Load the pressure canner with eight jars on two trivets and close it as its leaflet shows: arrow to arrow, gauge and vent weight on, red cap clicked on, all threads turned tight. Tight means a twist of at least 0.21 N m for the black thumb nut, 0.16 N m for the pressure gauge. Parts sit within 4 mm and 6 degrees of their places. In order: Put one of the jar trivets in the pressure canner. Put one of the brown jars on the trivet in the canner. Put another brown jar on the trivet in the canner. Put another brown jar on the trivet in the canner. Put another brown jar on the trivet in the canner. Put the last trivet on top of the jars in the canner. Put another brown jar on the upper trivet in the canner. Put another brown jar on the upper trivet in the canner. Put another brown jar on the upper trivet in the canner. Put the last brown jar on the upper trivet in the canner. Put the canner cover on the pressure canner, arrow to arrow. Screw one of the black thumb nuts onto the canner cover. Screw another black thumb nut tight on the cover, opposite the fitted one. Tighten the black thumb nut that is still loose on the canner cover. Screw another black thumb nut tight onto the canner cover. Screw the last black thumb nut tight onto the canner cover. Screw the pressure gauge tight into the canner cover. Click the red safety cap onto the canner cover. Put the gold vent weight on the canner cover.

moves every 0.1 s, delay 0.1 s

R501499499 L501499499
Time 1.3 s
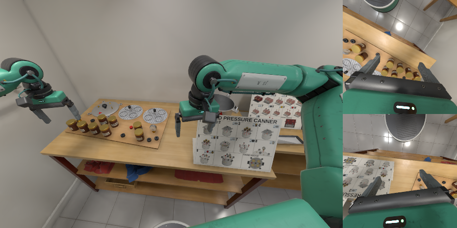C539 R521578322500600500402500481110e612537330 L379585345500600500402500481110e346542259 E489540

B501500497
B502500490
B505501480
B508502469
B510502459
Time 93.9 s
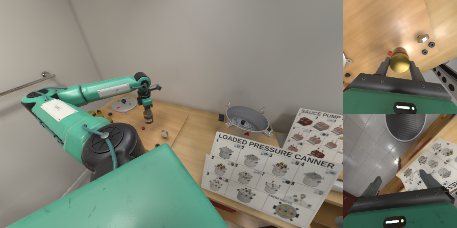C541 R592577246500600500445500584110e634536165 L468615387500600500543500410056e389562344 E557541

L552481497e536494543
L553481497e540496542
L552481498
L552482498
L551482498500500500500
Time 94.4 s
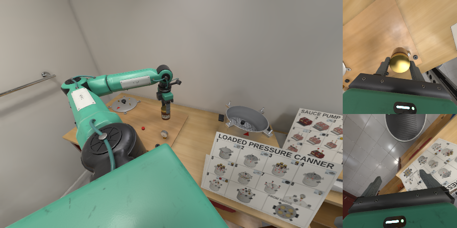C541 R592577246500600500445500584110e634536165 L496606387500600500543500410056e409559365 E557541

L552481497
L553481498
L553481498
L552481498
L552481497e554488518
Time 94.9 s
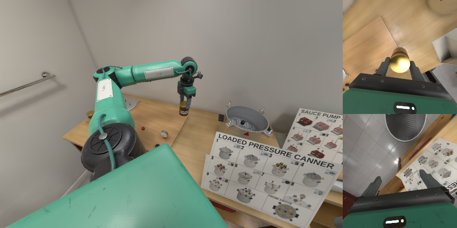C541 R592577246500600500445500584110e634536165 L524597387500600500543500410056e435554380 E557541

L552482497e555487515
L553482497e554486511
L553485498
L553485498
L554486498500500499500
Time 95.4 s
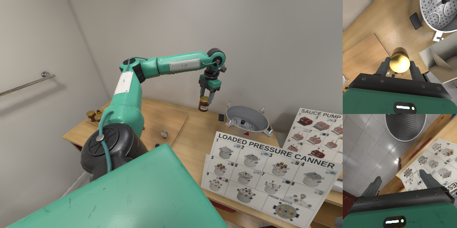C541 R592577246500600500445500584110e634535165 L552588387500600500543500410056e463547385 E557541

L555490497
L555492498
L555494498
L554497498
L555499498
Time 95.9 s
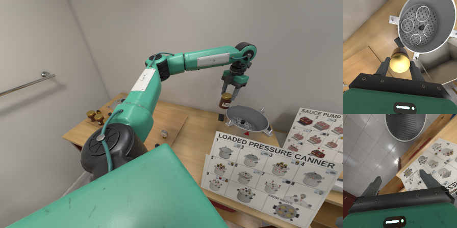C541 R592577246500600500445500584110e634535165 L581584387500600499543500410056e493544382 E557541

L554499498
L555499498
L555500498
L553504498
L546517499
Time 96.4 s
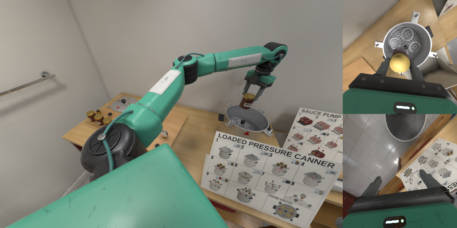C541 R591577246500600500445500584110e633535165 L613585386500600499543500410056e523543369 E557541

L536531499
L520544500
L506551501
L498550502
L497543501
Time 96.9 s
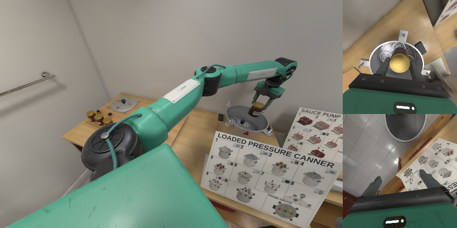C541 R591577246500600500445500584110e633535165 L624607386500600500543500410056e533554362 E557541

L498529499
L498517498
L498506499500500500500
hold
L498498499
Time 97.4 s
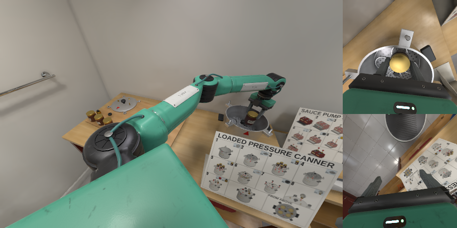C541 R591577246500600500445500584110e633535165 L624617386500600500543500410056e533559362 E557541

hold
hold
L498501500
L498504500500500499500
L498507500
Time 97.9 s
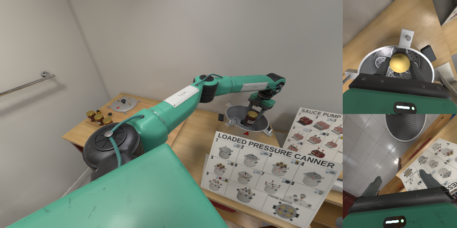C541 R591577246500600500445500584110e633535165 L624617386500600500543500410056e533559363 E557541

L498508499
L498507499501500500500
L498506499501500500518
L498503499
hold
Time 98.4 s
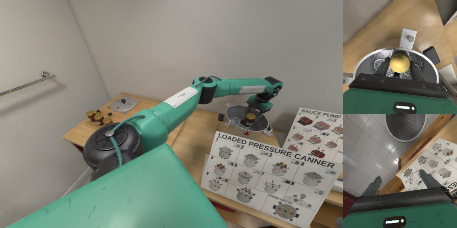C541 R591577246500600500445500584110e633535165 L624622386501600501543501410074e533561363 E557541

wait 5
L498499499
hold
hold
hold
L498493499
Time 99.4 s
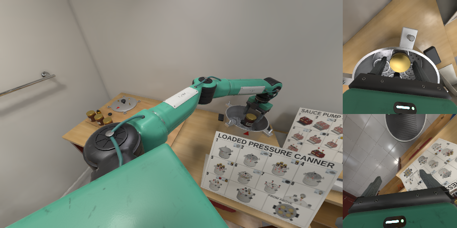C541 R591577246500600500445500584110e633535165 L624622386501600501543500410074e532561363 E557541

L498485499
L497472500
L494462500
L484456500e487477510
L472458501500500500503e473478518
